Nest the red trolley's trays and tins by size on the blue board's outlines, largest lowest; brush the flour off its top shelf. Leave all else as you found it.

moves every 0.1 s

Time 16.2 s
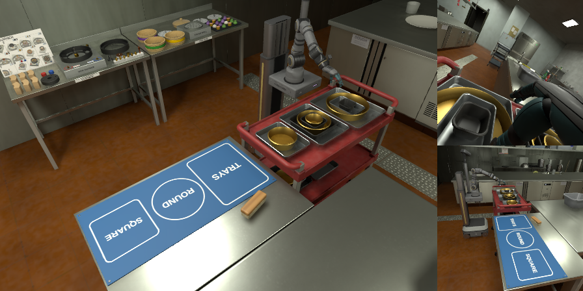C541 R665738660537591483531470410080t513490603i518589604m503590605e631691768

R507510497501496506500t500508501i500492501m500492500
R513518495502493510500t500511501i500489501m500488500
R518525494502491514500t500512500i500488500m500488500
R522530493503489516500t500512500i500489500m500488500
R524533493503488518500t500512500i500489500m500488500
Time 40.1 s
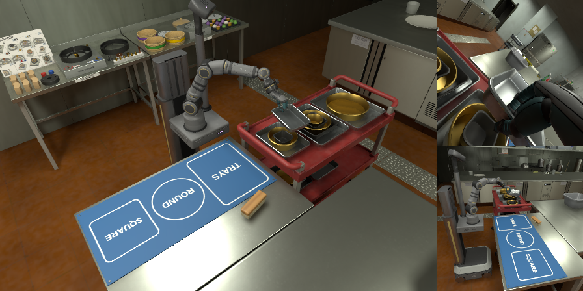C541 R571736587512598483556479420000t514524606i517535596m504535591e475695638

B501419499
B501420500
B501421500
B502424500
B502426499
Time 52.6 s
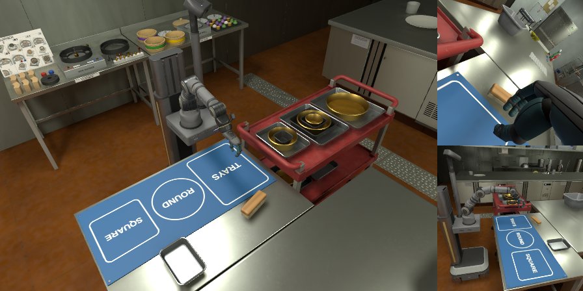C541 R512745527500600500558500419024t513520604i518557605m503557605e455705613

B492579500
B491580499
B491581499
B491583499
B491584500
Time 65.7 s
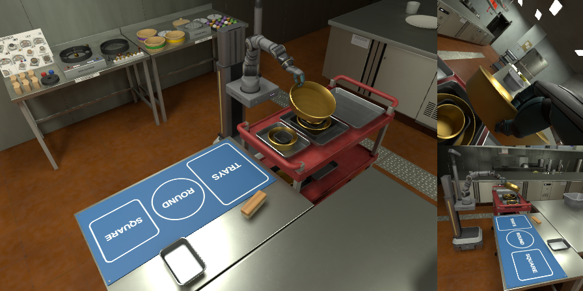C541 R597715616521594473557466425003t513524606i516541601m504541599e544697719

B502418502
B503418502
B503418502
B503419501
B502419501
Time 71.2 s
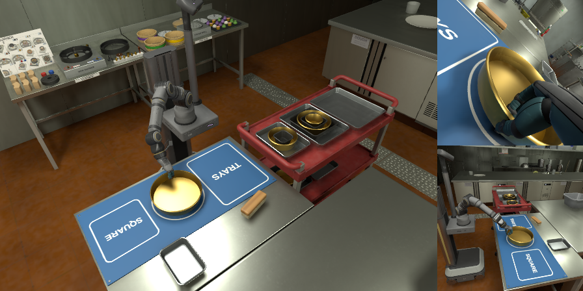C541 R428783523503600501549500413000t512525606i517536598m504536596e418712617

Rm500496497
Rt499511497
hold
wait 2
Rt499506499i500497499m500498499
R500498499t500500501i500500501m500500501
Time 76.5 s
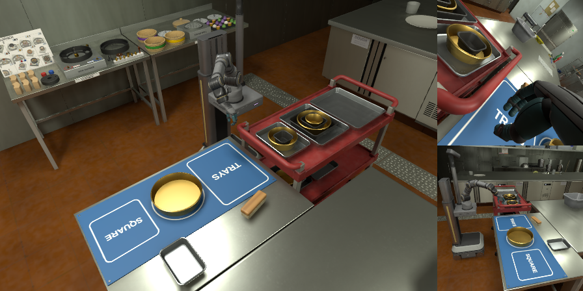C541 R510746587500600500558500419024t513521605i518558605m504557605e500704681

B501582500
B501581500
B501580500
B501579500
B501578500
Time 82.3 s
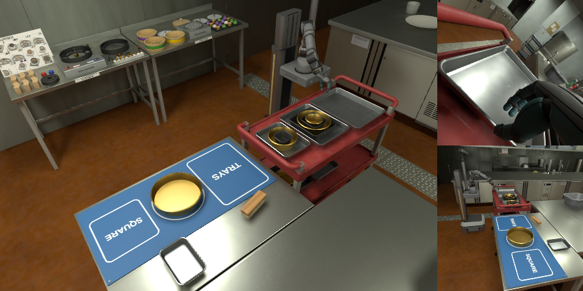C541 R658764683506600492559490419024t513521605i518558605m504557605e644699782

R502525497
R502524497
R502522497
R503521496
R504518496
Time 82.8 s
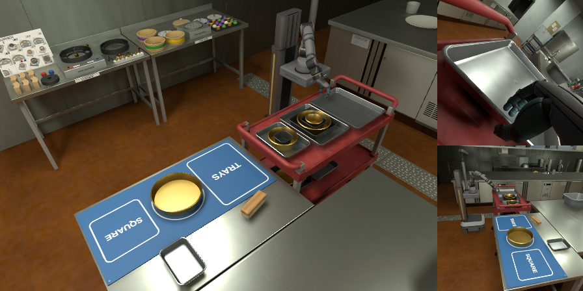C541 R659772682506600492558490419024t513521605i518558605m504557605e643702779

R503513497
R502508498
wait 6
R499499500
hold
hold
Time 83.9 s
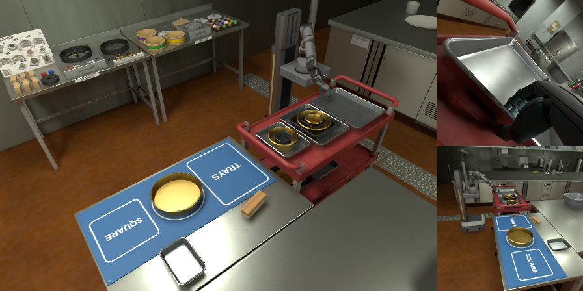C541 R659776682506600492558490419024t513521605i518558605m504557605e642703777

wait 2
Rt501514499i501493500m500492500
Ri500486496m500487494
Rt502514499i500486496m500487494
Rt501507499i499487495m500487493
Rt501509498i499487493m501489493
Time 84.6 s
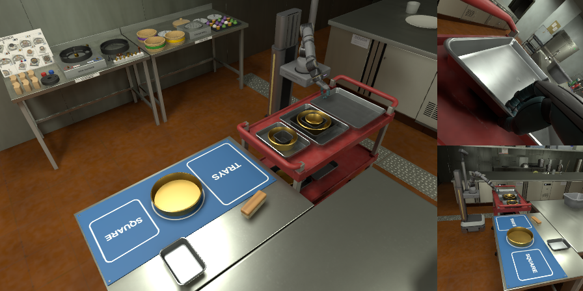C541 R659776682506600492558490419000t514532604i518545602m503545600e642703777

Rt501511497i499488493m501489492
Rt501516494i499488493
Rt501519493i498488493
Rt501522492
Rt501522491
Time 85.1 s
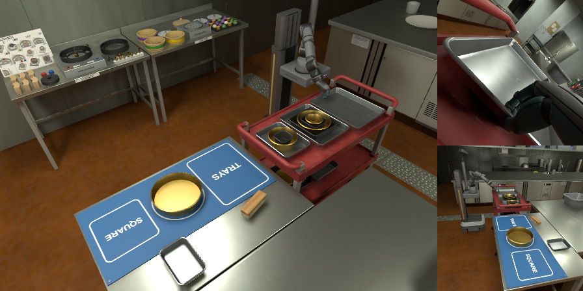C541 R659776681506599492559489420000t514532605i518542601m504542598e642703777

Rt500522491
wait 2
R500490500498500499500
R500480500495500497500
R500466501492500494500
R499455503490500493500
R500444506491500493500
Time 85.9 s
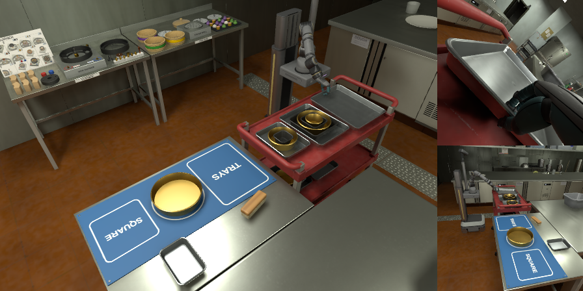C541 R659768681510598485558482421000t513532605i518541601m504542598e641701781

R501435510493500494500
R502428512495500496500
R503425514497500497500
R503424515497500498500
R503424515498500498500
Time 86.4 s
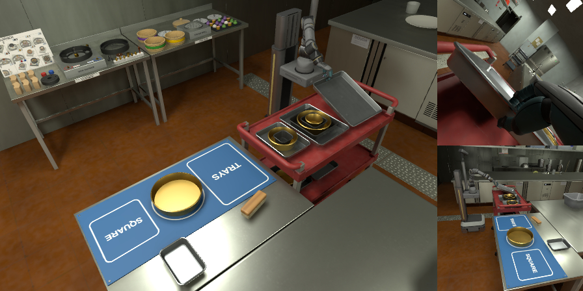C541 R660746685515596479557474422000t513531605i519543602m504544599e646695791

R503424515498500498500
R503424515498500498500
R504423515497500498500t500518493
R504423515496500497500
R504423515
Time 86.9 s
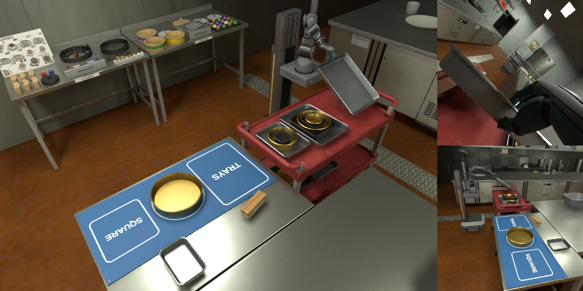C541 R661715691516596476556471423002t512530605i519544602m504546601e650693796

R503424514497500497500t502519493i498489494
R503425514497500497500t504520493m501489492
R503429513497500497500t505516495
R502439511
R501452509497500498500
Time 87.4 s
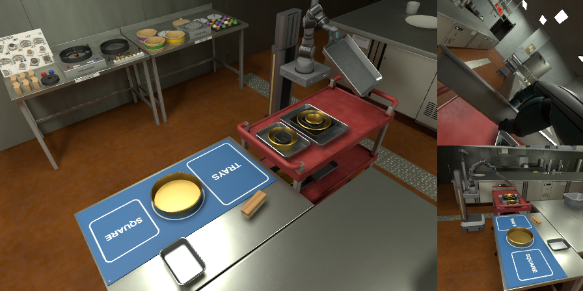C541 R663688696518595474556468423003t509529605i517544602m501546602e649694791

R500468505
hold
hold
hold
hold
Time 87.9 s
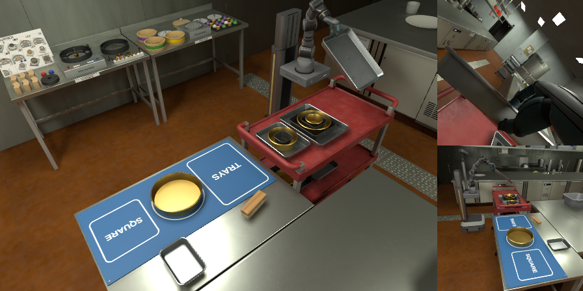C541 R663681698519595473556467424004t510528605i517544602m501545601e648696787

R501498500
R501498499498500498500
hold
hold
R500498500498500498500
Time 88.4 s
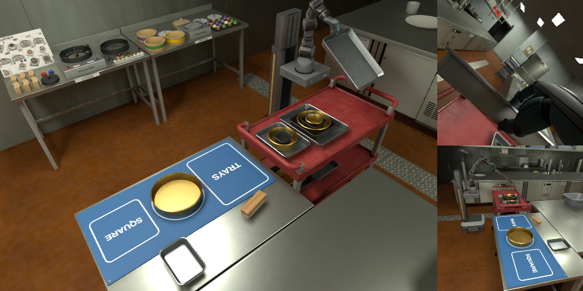C541 R663681698519594473555467424004t510528605i517544602m501545601e648696787

hold
hold
R500498499
hold
hold
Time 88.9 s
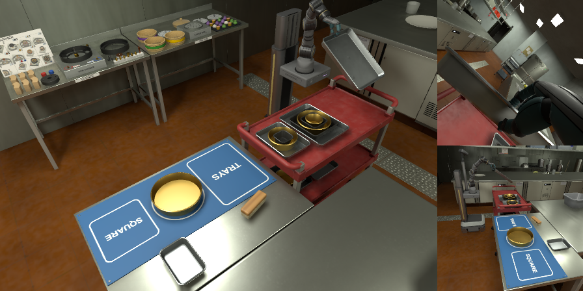C541 R663681698520594473555466424004t510528605i517545602m501545601e648696788

B500499500
B500495500
B500489500
B501482500
B501475500
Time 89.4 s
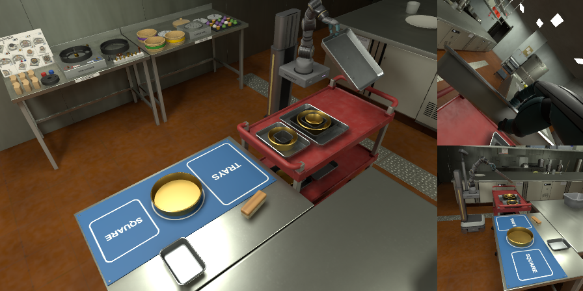C541 R661681696520594472555466424004t510528605i517544602m501545601e645696786

B501469500
B501463500
B501458500
B501452500
B501447500
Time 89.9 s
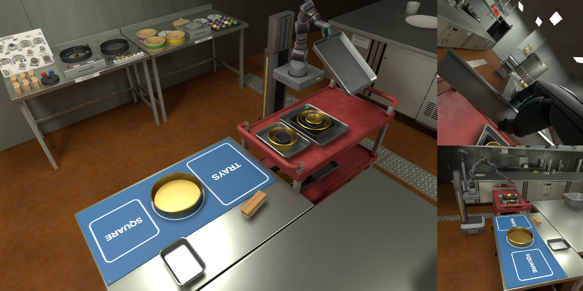C541 R646681684520594473555466424004t510528605i517544602m501545601e630696774

B502443500
B502438500
B502434500
B502430500
B502428500
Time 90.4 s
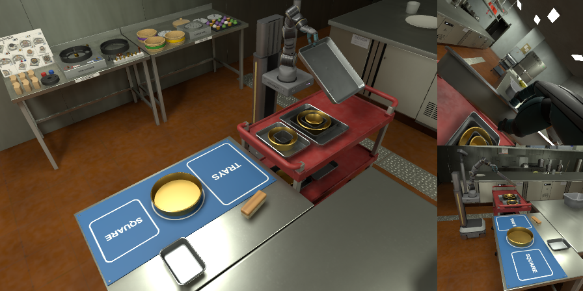C541 R624681667520594473555466424004t510528605i517544602m501545601e606696755

B502425500
B502422500
B502420500
B503419500
B503419500
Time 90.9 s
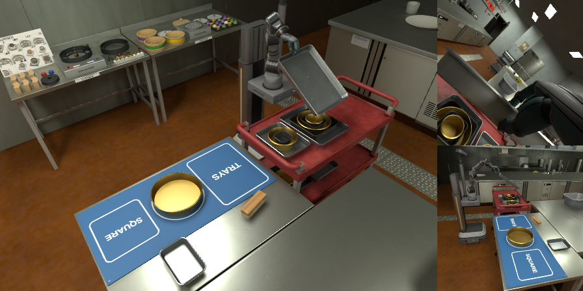C541 R590681641520594473555466424004t510528605i517545602m501545601e575696732

B502419500
B502419500
B502420500
B502421500
B502423500
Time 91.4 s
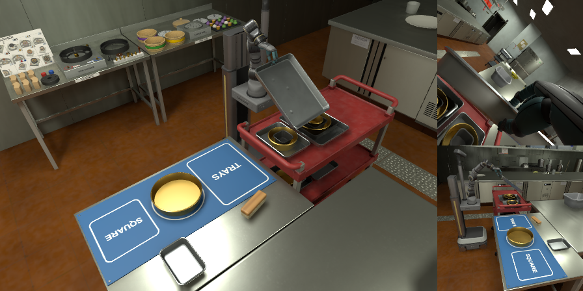C541 R562681619520594473555466424004t510528605i517545602m501545601e544696707

R500497500498500499500 B502425500
B502428500
B502432500
B502436499
R501498500 B502440499
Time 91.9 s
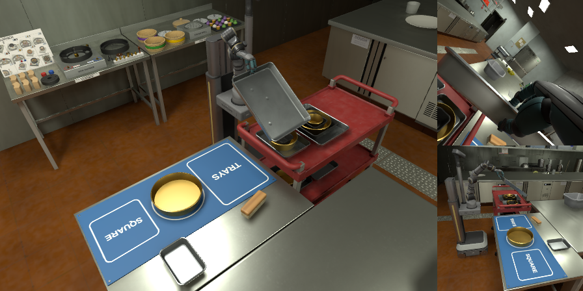C541 R533681597520594472555466424004t510528605i517545602m501545601e516696686

B502444500
B502449500
B501454500
B501460500
B501466500
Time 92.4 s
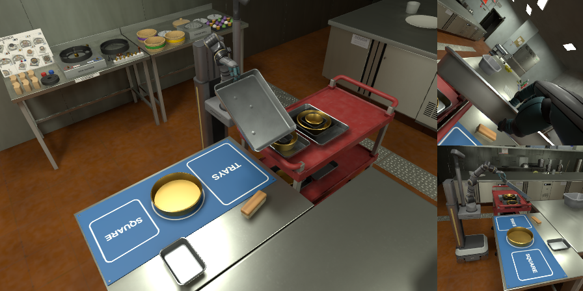C541 R511681580520594472555466424004t510528605i517545602m501545601e496696671

B501472500
B500478500
B500484500
B500491500
hold
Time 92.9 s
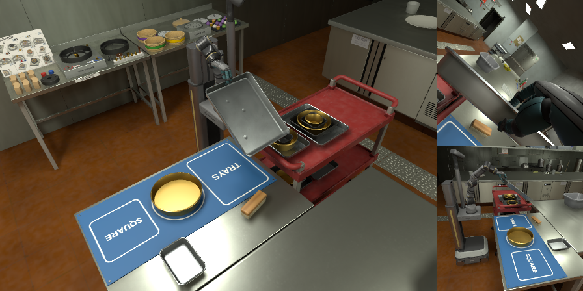C541 R503681574520594472555466424004t510528605i517545602m501545601e488696665

hold
hold
hold
hold
R492504496499501499500
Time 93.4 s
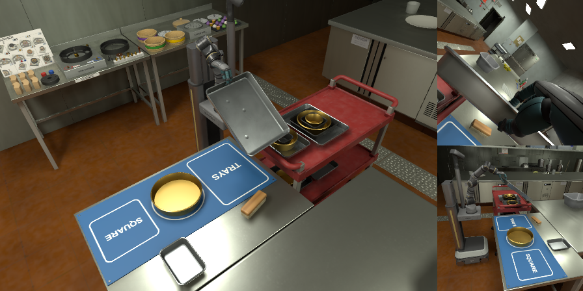C541 R504681574520594472555466424004t510528605i517544602m501545601e488696665

R482510492500502499500
R467520486501503500500
R456528481502504500500
R453538478502505501500
R458547477
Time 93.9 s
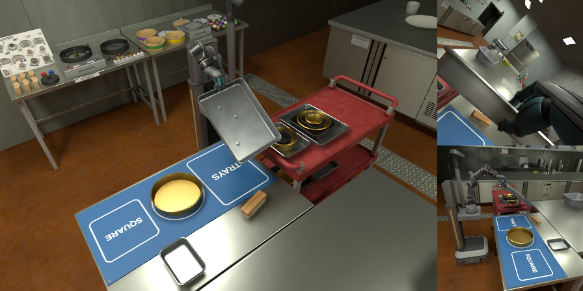C541 R494687570518595474553468422004t510528605i517544602m501545601e485697663

R470556479501503500500
R483563482500502500500
R493567484
R499568486
R501560488
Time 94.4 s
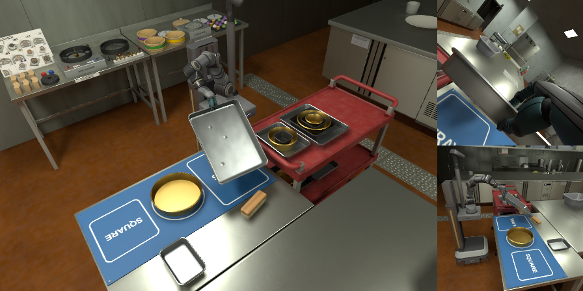C541 R485712563517595475551470419004t511528605i517545602m501544601e484696666

R501548491
R501531494
hold
hold
hold
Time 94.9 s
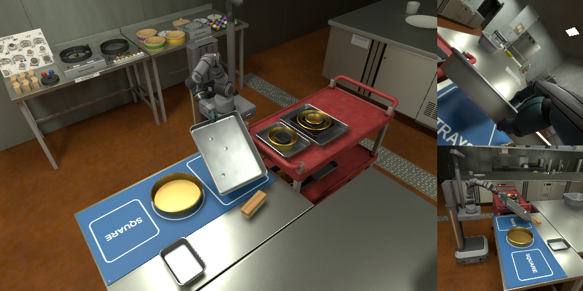C541 R485725560516596475551470419004t511528605i517545602m501544601e484696666

hold
hold
hold
hold
hold
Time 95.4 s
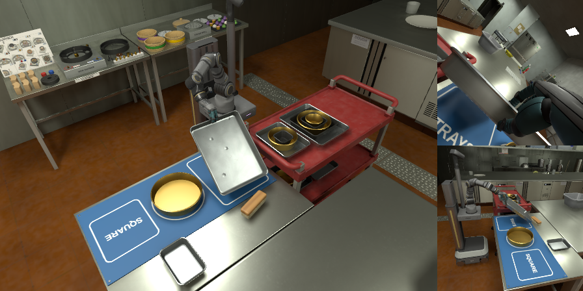C541 R485725560516596475551470419004t511528605i517545602m501545601e484696666

hold
R499503501498496499500
R498509502498493499500
R498520502498493499500
R498528502499495500500
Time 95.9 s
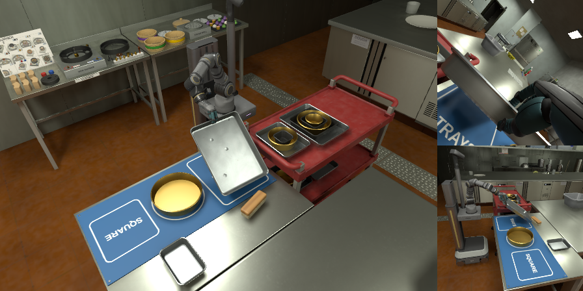C541 R484728561518595476554470422004t511528605i517545602m501545601e483696665

R497534504500497501500
R494537508502499502500
R489539514504499503500
R486540518506500504500
R485542519507499505500
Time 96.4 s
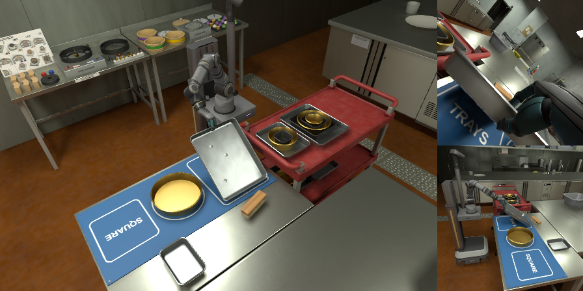C541 R482742564515597480557475422003t512528605i517544602m501544601e482696666

R486543519507499506500
R486546517508499507500
R487547516508498507500t503516495
R489548513508498507500
R492548511508498507500
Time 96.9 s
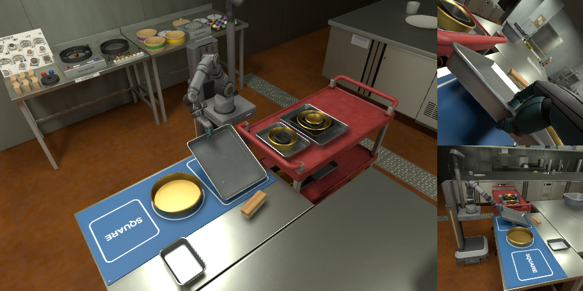C541 R477757571508599489560486421000t512529605i517541601m502542598e481697666

R494547509507498507500
R495543507507498506500m502494495
R497537505505498505500e491508490
R497530503503498503500
R499526502
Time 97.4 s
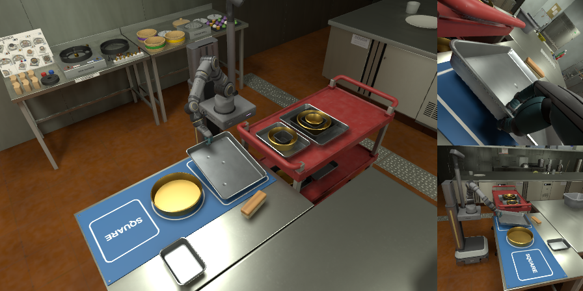C541 R474775574501600499563498422000t513529605i517540600m503540597e478699662

R500523501501498501500
R500523501
R500522501502499502500
R499522501502499502500i500492495m502494495
R500521500503499502500m502493494
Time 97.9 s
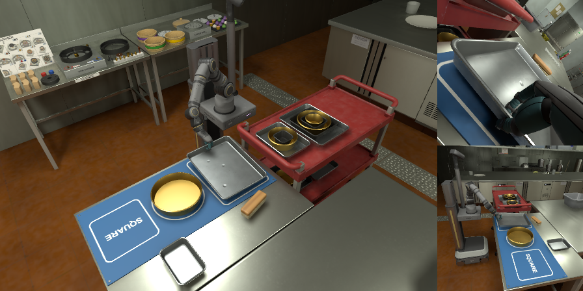C541 R474783575500600500564500423000t514529605i517540600m503540596e475702660

R500515500
hold
Rm502493494
hold
hold
R500500500
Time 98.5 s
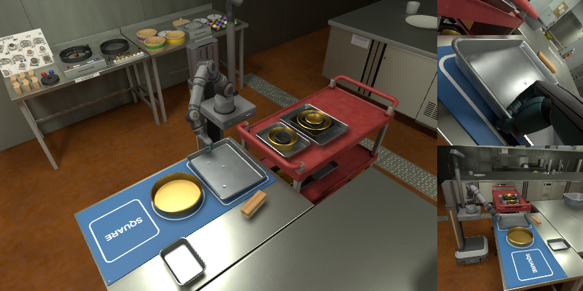C541 R474787575499600501565501424000t514528605i515540599m503540595e474703658

R500500500502500502500
R500500500501500501500t500508498i501496498m501496498
Rt499500500i500499500m500499500
R501499500t500499500i500501500m500501500
R501498500t500499500i500501500m500502500
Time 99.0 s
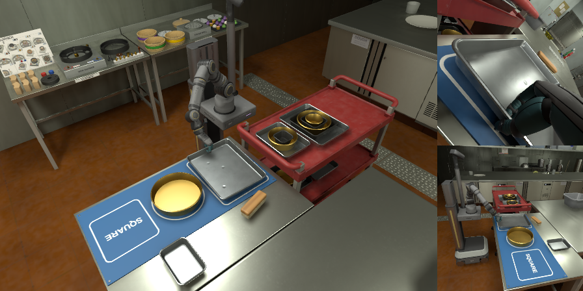C541 R474787575499600501565502424003t514525606i515542600m503541595e474703658

R501492500t500499499i500502500m500503500
R501484500t500498499i499503500m499504501
R500473499t500494499i499512504m499510506
R500464500t499495499i501514505m500510507
R499453501500501500500m500509506
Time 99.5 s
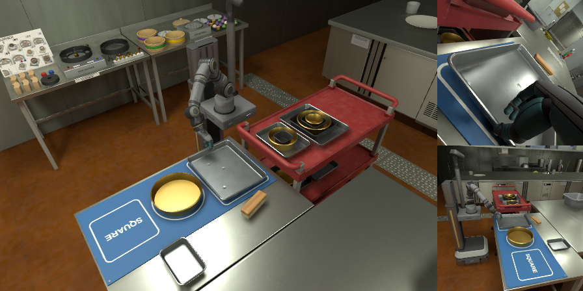C541 R474780575499600502565502424020t514520605i515554604m502551601e476701660

R498441502499503500500t499500500i502505502m501507505
R497431504499505499500i502502501m501505503
R497424504499506499500t499502500
R497427505499505499500
R498437504499505499500i501500500m500501500
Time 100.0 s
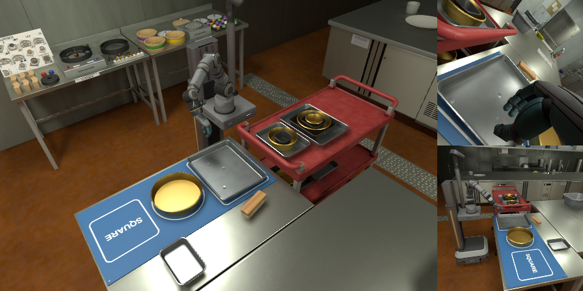C541 R473754576499600500560500420024t513521605i517557605m503557605e482696667

R498454503
R499472502
hold
hold
hold
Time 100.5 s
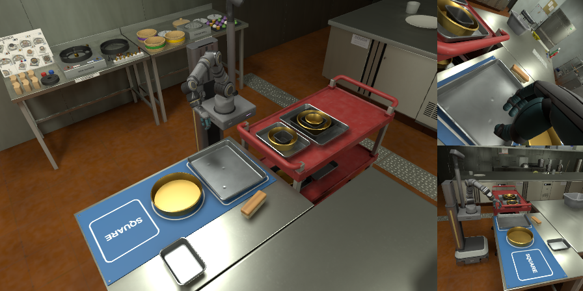C541 R472745577500600500558500419024t513521605i518557605m503557605e484695669

hold
hold
hold
hold
R500501499
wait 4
B500503500
B501512500
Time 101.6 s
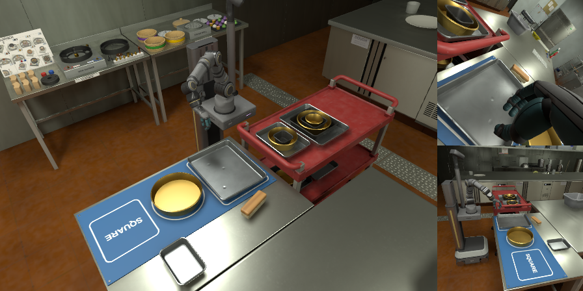C541 R472745577500600500559500419024t513521605i518557605m503557605e484695669

R501500500 B503525500
B505539500
B506550500
B507560500
B507566500
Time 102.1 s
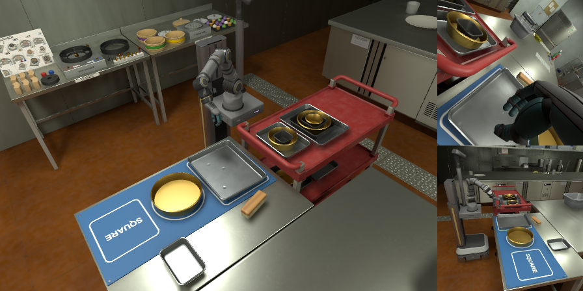C541 R489746587500600500559500419024t512521605i518557605m503557605e501695679

B508569500
B507569500
B507566500
B507559500
B506550499
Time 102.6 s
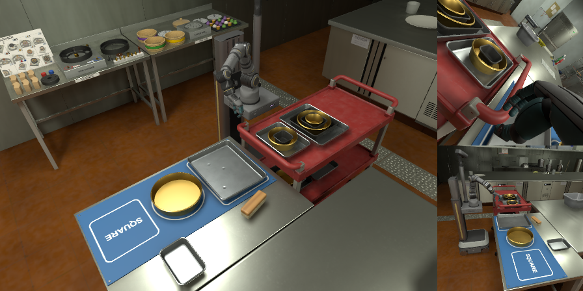C541 R519745604500600500559500419024t512521605i518557605m503557605e530695695

B505539499
B503527500
B501513500
hold
hold
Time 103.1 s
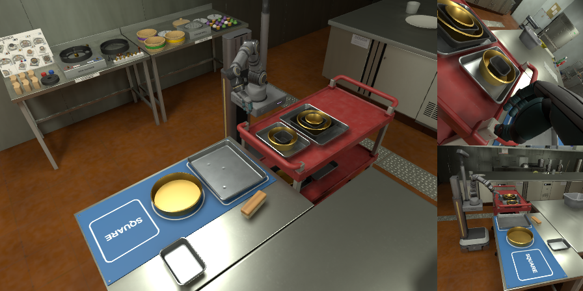C541 R529745609500600500558500419024t512521605i518557605m503557605e540695701

hold
hold
hold
hold
R499497511
R497494524
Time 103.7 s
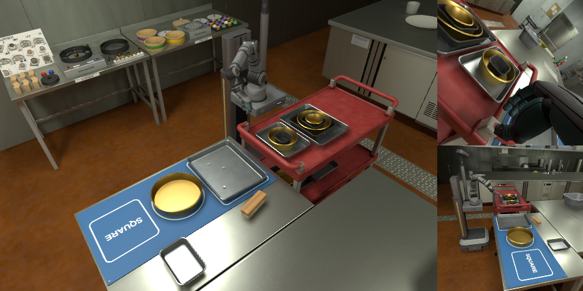C541 R528746609500600500558500419024t513521605i518557605m503557605e540695701

R493490543
R491487556
R491487558501499500500
R493489551
R496492534
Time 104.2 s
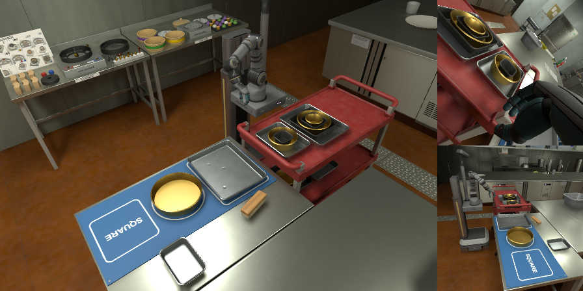C541 R526741628500600499559500419024t512521605i518557605m503557605e549691714

R498496519
R499498508
hold
hold
R500500499500500500500
